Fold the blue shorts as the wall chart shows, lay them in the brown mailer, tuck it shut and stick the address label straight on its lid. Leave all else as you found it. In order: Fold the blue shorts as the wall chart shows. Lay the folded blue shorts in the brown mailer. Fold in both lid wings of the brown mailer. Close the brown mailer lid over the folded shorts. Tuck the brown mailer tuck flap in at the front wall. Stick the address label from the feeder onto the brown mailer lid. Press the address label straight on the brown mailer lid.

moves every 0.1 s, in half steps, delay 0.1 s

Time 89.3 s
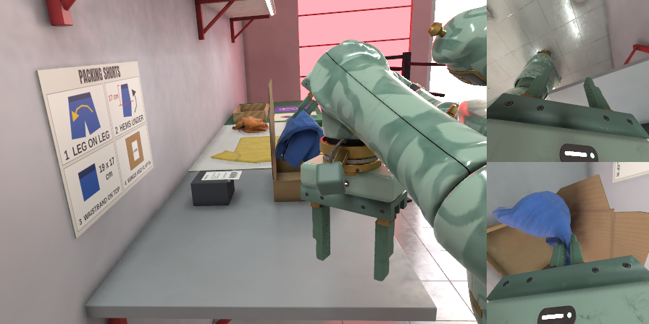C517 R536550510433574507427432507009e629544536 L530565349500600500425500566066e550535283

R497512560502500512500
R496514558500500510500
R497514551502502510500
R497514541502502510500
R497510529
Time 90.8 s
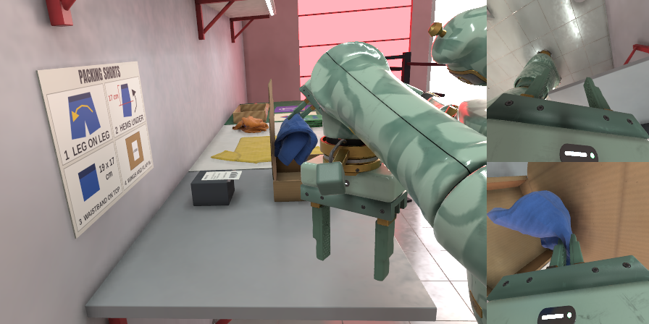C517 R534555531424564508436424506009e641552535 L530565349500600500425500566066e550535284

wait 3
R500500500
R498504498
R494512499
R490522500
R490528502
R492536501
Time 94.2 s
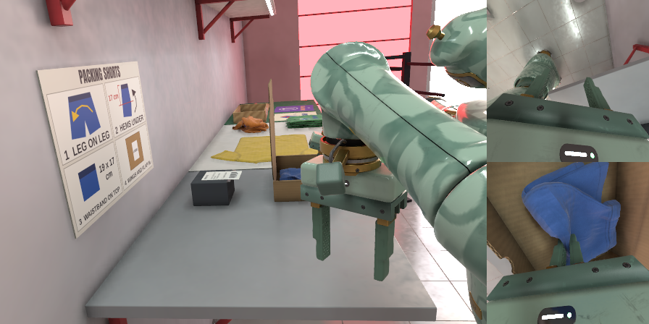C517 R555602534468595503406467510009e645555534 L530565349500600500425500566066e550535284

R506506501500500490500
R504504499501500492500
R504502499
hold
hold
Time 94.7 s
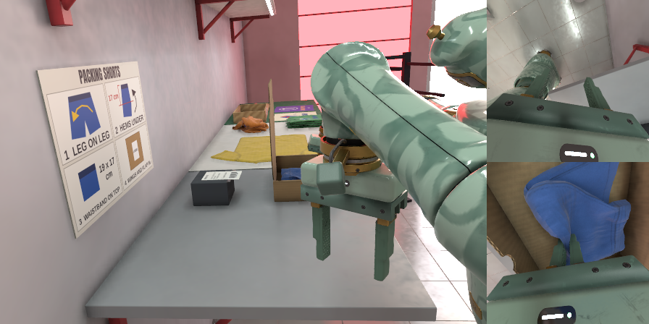C517 R556603534476597503403476510009e642554535 L530565349500600500425500566066e550535284

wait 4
R502506500500500498500
R502510500499500496510
R504508499499500496500
R508502499499500496500
R510500498499500494500
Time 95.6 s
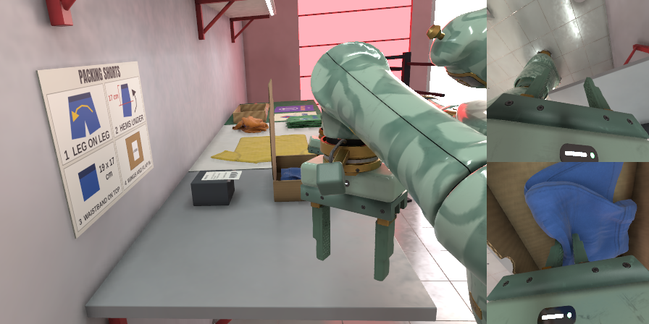C517 R557605534478597502403478510019e641554535 L530565349500600500425500566066e550535284

R510500500499500494511
R510500500499500496500
R510498498499500496510
R510498498499500494500
R508498499499500494510
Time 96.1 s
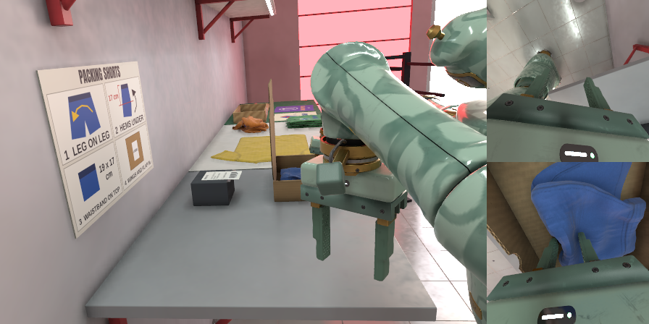C517 R559605533482598502402482510040e641554535 L530565349500600500425500566066e550535284

R508498499499500496500
R510498498501500496510
R510498498501500496500
R508498499499500496500
R506490499
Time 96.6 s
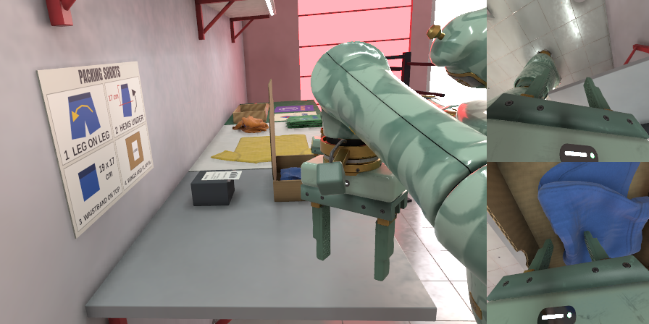C517 R562604533487599502401486510060e641554535 L530565349500600500425500566066e550535284

R504478499500500498500
R504464499
R502452500500500498500
R502440500
R502432500499500496500
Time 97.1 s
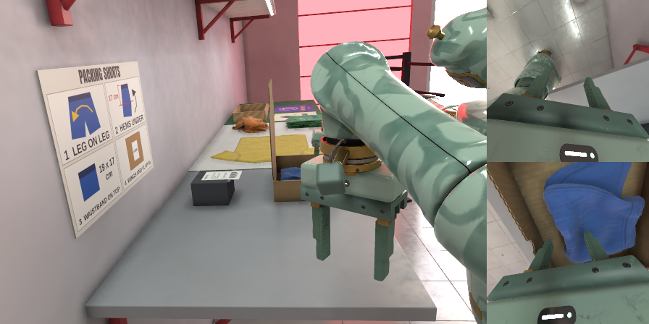C517 R562597533488599501401488510060e640553535 L530565349500600500425500566066e550535284

R500428498499500494500
R495428497499500494500e468480504
R491430496501500494500e462478503 Le498506500
R489430494501500496503e456478502
R482432493499500494500
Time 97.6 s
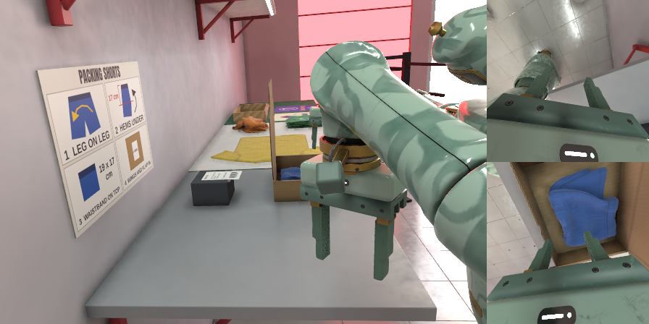C517 R562578533493600501401493510060e633549536 L530565349500600500425500566066e550535284

R480430491499500494500
R477430488499500494500
R475432488501500494503
R476442490e473432485 Le498500500
R478452492500500498500e485436484
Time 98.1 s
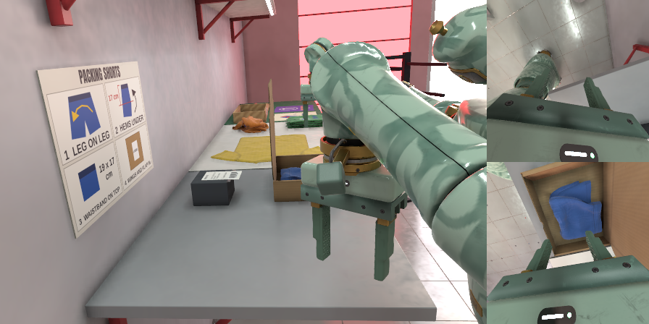C517 R555559530498600500401498510066e619540535 L530565349500600500425500566066e549536284

R485460495500500498500
R489474496
R493486497
hold
hold
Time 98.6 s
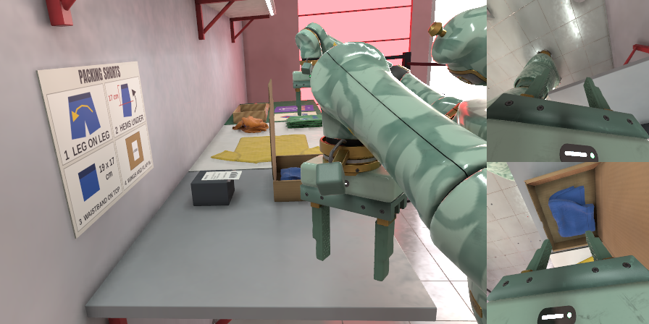C517 R551550529500600500400500510066e615529532 L530565349500600500425500566066e549536284

hold
R502500498
hold
B500499500
R500500498 B500498500
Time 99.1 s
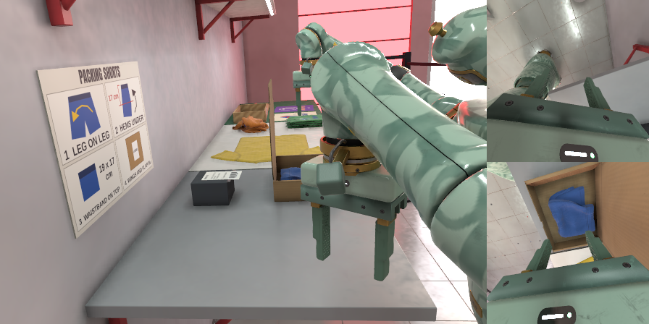C517 R551550528500600500400500510066e615529532 L530565349500600500425500566066e549536284

R499500496 B500498500
R501498494 B500497501
R501498494 B499497501
R499500494 B499496501
R501500492 B499496500
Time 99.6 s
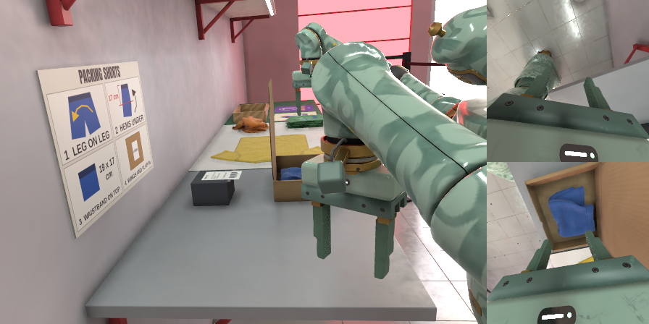C517 R551550529500600500400500509066e615529533 L531565350500600500425500566066e550536285

R499498492 B500495500
R498498490 B500495500
R498498488 B499494501
R500500488500502500500 B499493501
R500498488 B499493501
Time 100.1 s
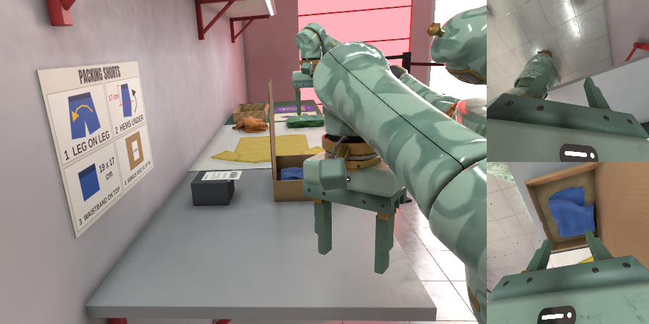C517 R551550528500600500400500510066e615529536 L532565352500600500425500566066e551536287

R498500488 B499493501
R497498484 B499492501
R499498484 B500492501
R499500486 B499491501
R497500484 B499491501
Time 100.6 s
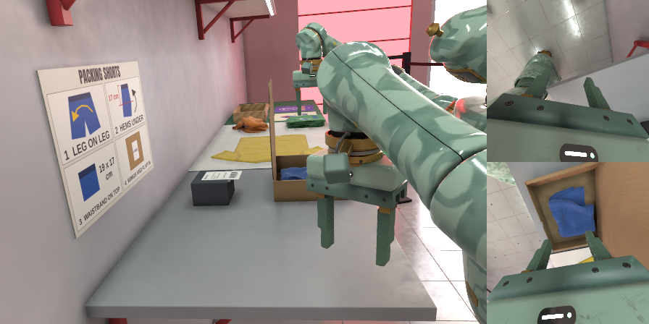C517 R551550528500600500400500510066e614529539 L533565356500600500425500566066e553536291

R497498482 B499490502
R496498480 B499490502
R496500480 B499489501
R496498480 B499489501
R496498480498502500500 B499489502
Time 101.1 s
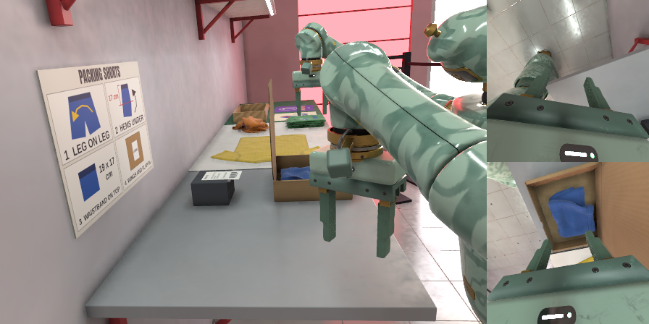C517 R551550528500600500400500509066e613529544 L535565361500600500424500565066e555536296

R496500478 B498488502
R496500478 B498488501
R498500480 B499488501
R496498476 B499487502
R493498475 B498486502
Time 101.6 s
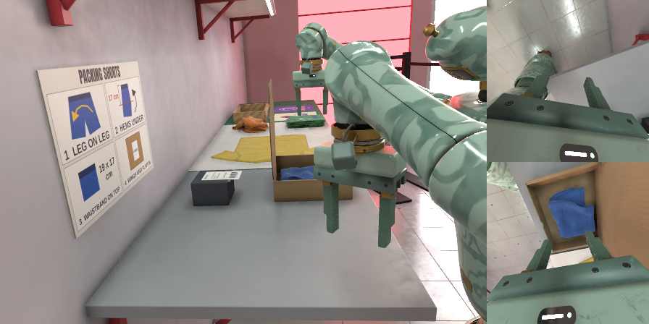C517 R551550528500600500400500510066e611529549 L537565366500600500424500565066e557536301

R498498476500502500500 B498486502
R498498476 B499486502
R495500474 B499486502
R493500473 B498485502
R495500474 B498485502
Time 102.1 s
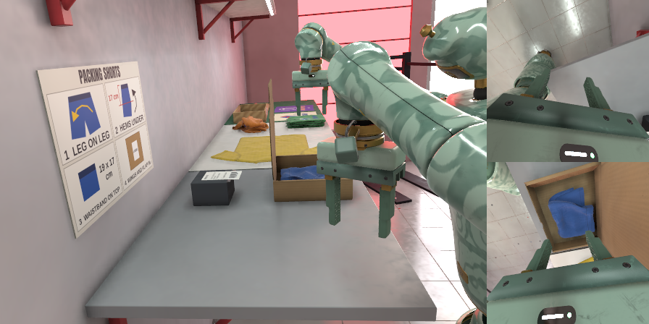C517 R551550528500600500400500510066e609529555 L540565373500600500423500564066e560536308

R497498474 B498485502
R495498472 B499485501
R495498470500502500500 B499484502
R495500472 B498484502
R495500472 B498484502
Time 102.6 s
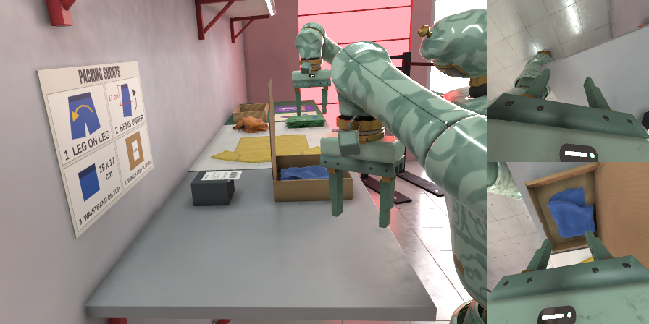C517 R550550528500600500400500510066e606528561 L542565380500600500423500564066e564536315

R497498470 B498484502
R494498469 B498483502
R495500470 B498483502
R495500470 B498483502
R495498470500502500500 B498483503
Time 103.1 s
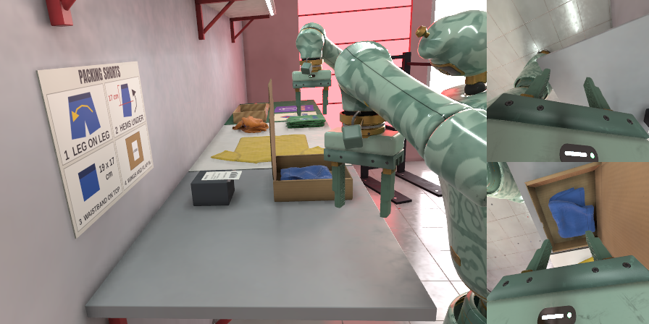C517 R551550528500600500400500509066e602528567 L546565388500600500422500563066e567536323

R494498469 B498483503
R494500469 B499483502
R495500470 B499483502
R495500470498502500500 B498483502
R494498469 B498482502
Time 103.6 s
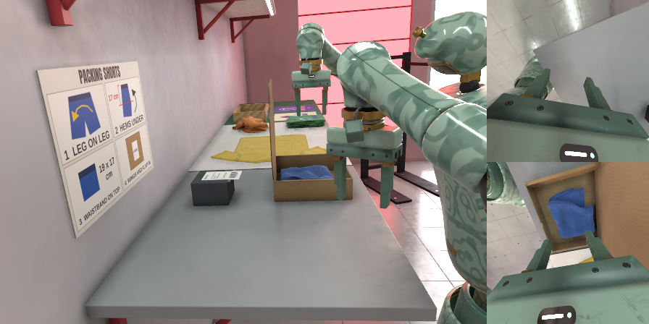C517 R550551528500600500400500509066e597528572 L548565396500600500422500562066e571536332

R496498468e473506485 B498482502
R495500470 B498482502
R492500469 B498483502
R494496469 B498483503
R496498468500502500500 B498483503
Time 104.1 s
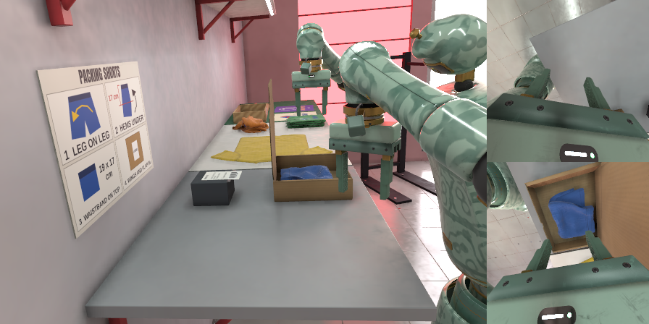C517 R550550528500600500400500509066e592529576 L551565405500600500421500562066e574536340

R495500470 B498482502
R495500470 B498482502
R495498470 B498483502
R494498469 B498483502
R494500469 B498483502
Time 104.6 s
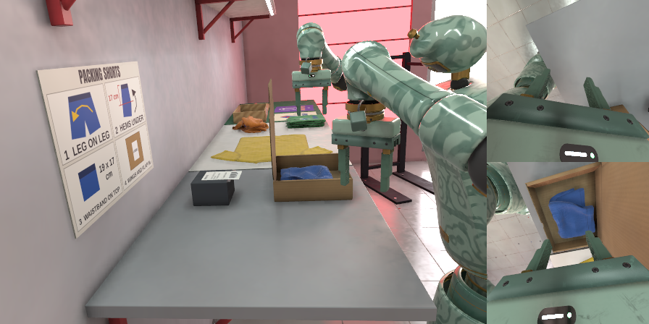C517 R551550528500600500400500509066e588528580 L554565413500600500421500561066e577536349

R495500470500502502500 B498483503
R495498470 B498483502
R495498470 B499483502
R495500472 B499484502
R495500472 B498484502
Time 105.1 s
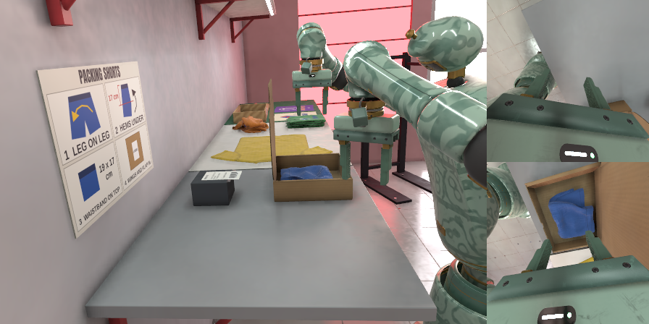C517 R550550528500600501400500509066e585528582 L557565421500600500420500560066e581536357

R497498470498502500500 B498484502
R497498472e482508477 B498484502
R495500472 B498485502
R495500472 B498485502
R495498472 B499485502
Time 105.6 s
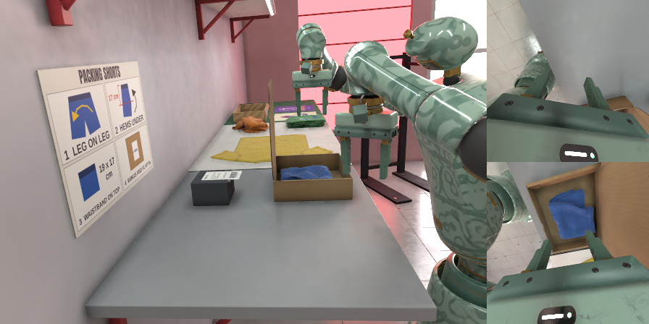C517 R551550527500600500400500510066e582528584 L559565429500600500420500560066e584536365

R495498474500500500500 B499485502
R496500476 B498485502
R497500474500502500500 B498486502
R498498476 B499486502
R496498476 B499487502
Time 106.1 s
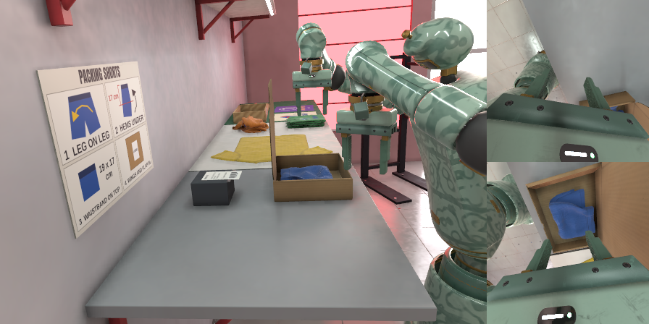C517 R551550527500600500400500510066e580528585 L562565436500600500419500559066e586536372

R494500479 B498487502
R498498476 B498487501
R498498478 B499487501
R496500480 B499488502
R496500480500502500500 B499489502
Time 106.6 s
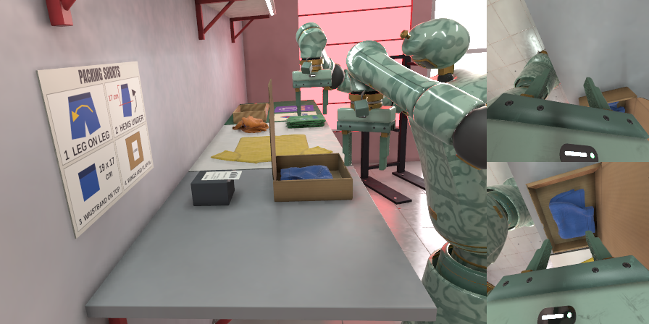C517 R551550528500600500400500509066e579527586 L564565442500600500419500559066e589536379

R498498478 B499489501
R496498480 B499489501
R497500484 B498490501
R497498484 B499490501
R499498482 B499491502
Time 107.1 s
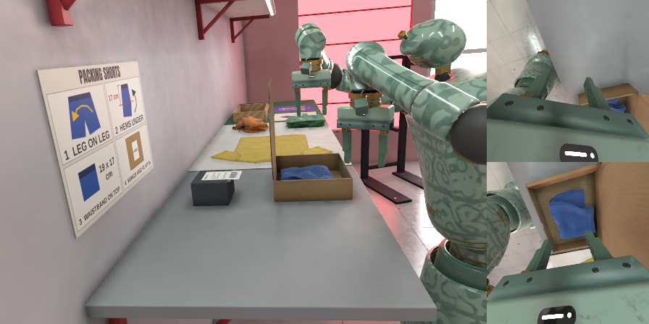C517 R551550527500600500400500510066e578527586 L565565447500600500419500558066e591536384

R497500484 B499491502
R497500484 B499491501
R499498486 B499492501
R500498488e495506487 B499493501
R500498488500502500500 B499493501
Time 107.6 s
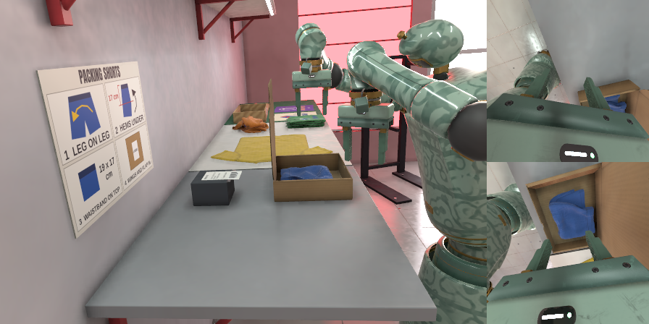C517 R550550527500600500400500509066e578526586 L566565452500600500418500558066e592536389

R498500488 B499493501
R498500490 B500494500
R500498490 B500495500
R501498492 B499495501
R501498492 B499496501
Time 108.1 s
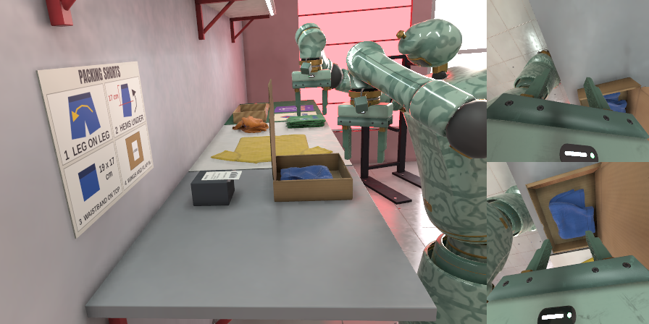C517 R550550527500600500400500510066e577527586 L567565454500600500418500558066e593536392

R501498494 B500496500
R499500494 B500497500
R499500496 B500497501
R501498496
B499498500
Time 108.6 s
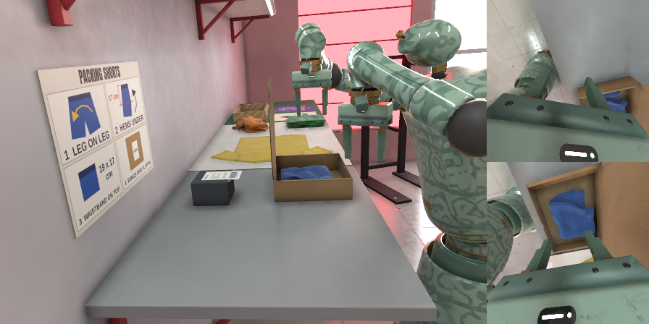C517 R550550527500600500400500509066e577527586 L568565456500600500418500557066e594536394

R500500498
hold
hold
hold
R502498500
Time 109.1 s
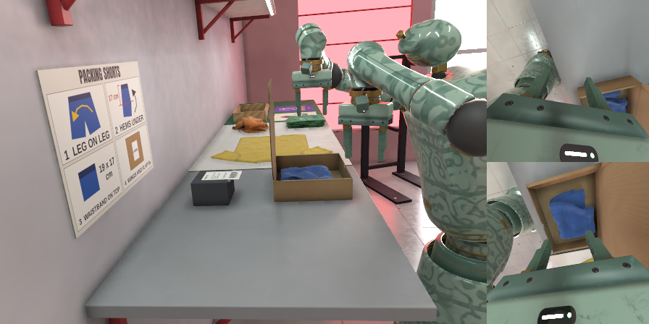C517 R551550527500600500400500509066e578527587 L568565456500600500418500557066e594536394

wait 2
R501496508498500500500 L497496505502498500500
R503492516496500501496 L492492510504496499497
R505490526494500501500e508492531 L484486515504494499500
R504488532492500501496e512492543 L479482520506492497495
R503482540490502500500e515494550 L473478527509490496500
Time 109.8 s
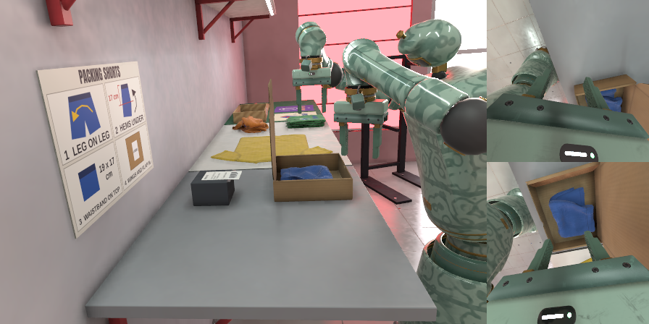C517 R551549531499600497400500510059e578526590 L565563459501600503416500554059e593535396

R502480546488502500496e516496552 L467476530511488496497
R503480548488500502500e518498554 L467476530510486498500
R500482547488500502496e522498555 L467474530510486498496
R500482547488502500500 L467474530512486498500
R498484545488502500497 L465474531511488496497
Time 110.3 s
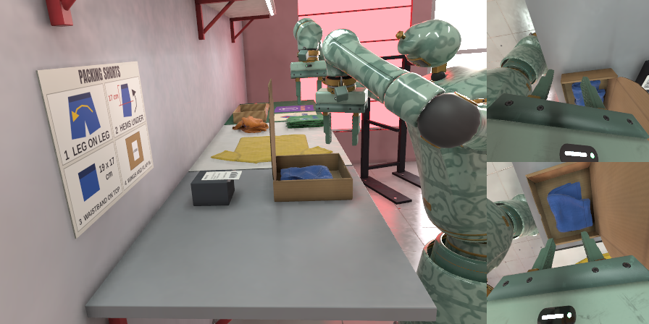C517 R551544544498599485401500511051e583525605 L556557467504599513410498544052e586534402

R498486543488500502500 L465474531511488496500
R498488543488500500497 L465474531512486498497
R496488543486500501500 L467474530510486498500
R493488542488502502497 L467474530509486496496
R492490542490500502500 L465474533511488496500
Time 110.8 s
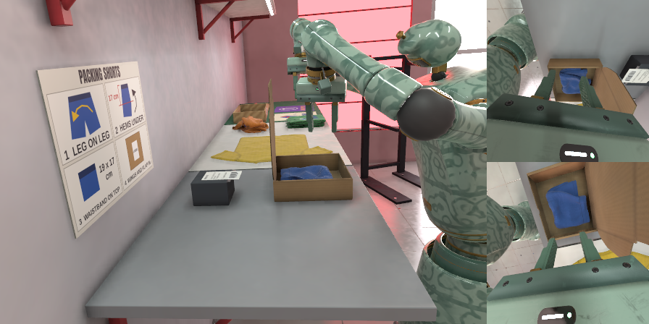C517 R550541556497596473401500511042e588528616 L546550475506597523405498532042e580532409

R489490541490500500497 L465474531512488498497
R483492540490500500500 L465474531512486498500
R477492541490498502497 L465474531512486498497
R471494540492498501500 L465474531512488498500
R468494538492500501500 L467474530510488498500
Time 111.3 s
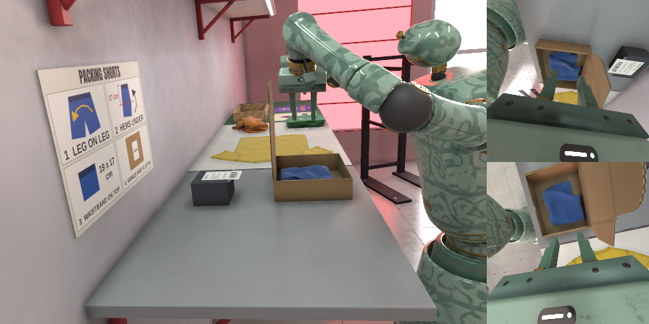C517 R545539567496593464401500510036e592530623 L536543484506594534402499520036e575530418

R471494532492500501500 L470476526510488498500
R474494527494500501500 L476480523508490499497
R481496520496500501500 L483486515506492499500
R488498512498500502497 L488490510504494499500
R493498507498500502500 L495494505
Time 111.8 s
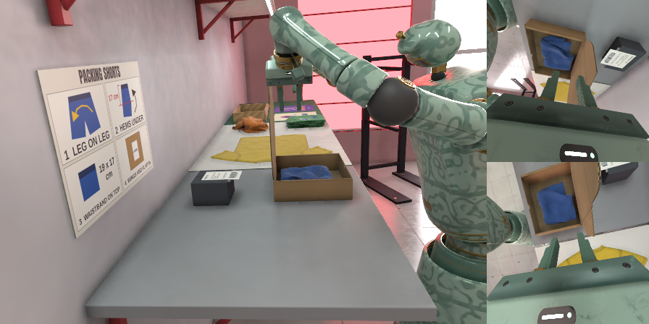C517 R538538574496591458401501510036e593529623 L529538490504591542401500510033e572528426

R498498502 L500496502
hold
hold
hold
hold
R496498501502500500500 L496500501498500500500
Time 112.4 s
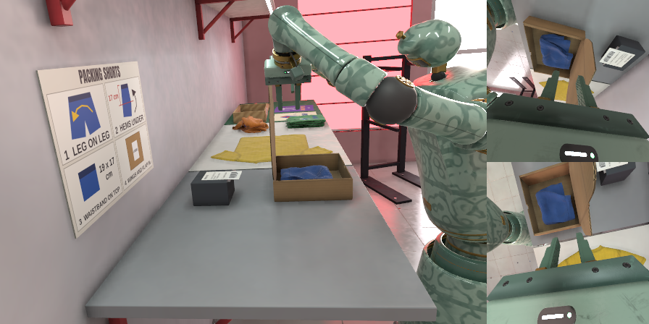C517 R537538575496591458401500510033e593529624 L529537490504591542400500510033e571527427

R492498499506500499500 L490500500496500501500
R486500499508500499500 L482498501492500501500
R480500500510500500500 L476498502490500502500
R472498501514500499500 L469498506486500501500
R467498500516500499500 L464498505484500501500
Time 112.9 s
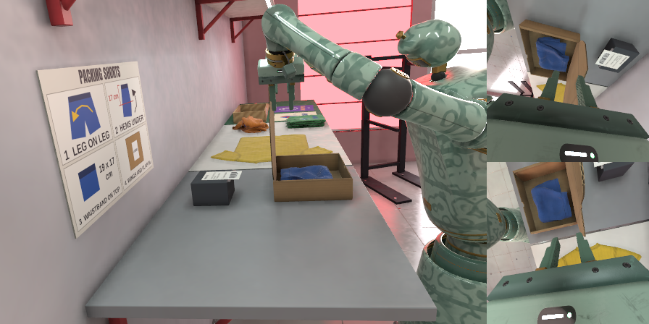C517 R533538575496593464401500510033e591526620 L524538491504593536400500510033e571524431

R471500499514500499500 L466498502486500503500
R478498500512500500500 L472498501489500504500
R484498501510500500500 L482498501490500502500
R488498500508500501500 L488500502492500501500
R494508499508500501500 L492508503492500501500
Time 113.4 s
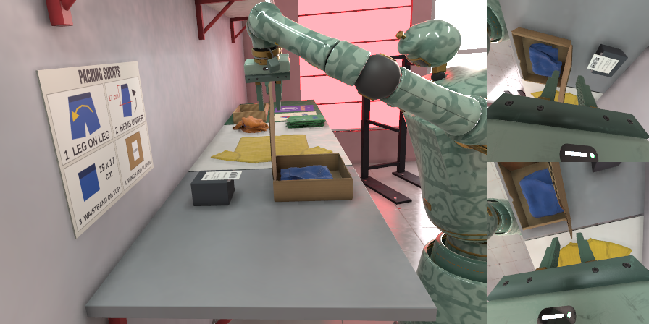C517 R526538575498597475401500510033e588519609 L516538491503597525401500510033e570517445

R499518496508500499500 L499518504492500501497
R501522494508500499500 L503522506492500501497
R501522492508500501500 L503522506490500502500
R501522494510500500500 L503522506490500502500
R501520496508500499500 L503520506492500501500
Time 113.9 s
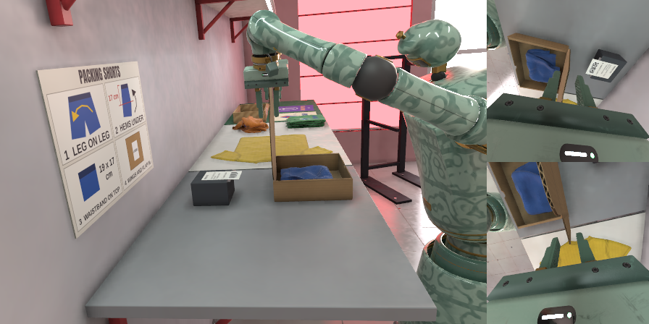C517 R525543574498599483400500510033e587520607 L515543493502599517401500510030e570518447

R501512496504500499500 L503512504
hold
L502498500
R502498500500500500490 L502498500500500500492
hold
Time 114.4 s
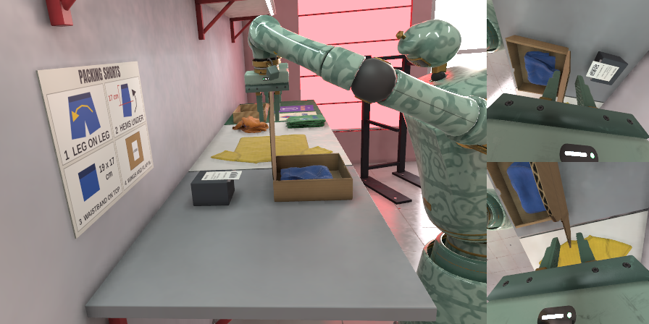C517 R525545573499599486400500510030e586521607 L516545494501599514401500510029e569519447

hold
hold
R502498500500500500491 L502498500500500500492
hold
hold
R502498500500500502494 L502498500500500500493
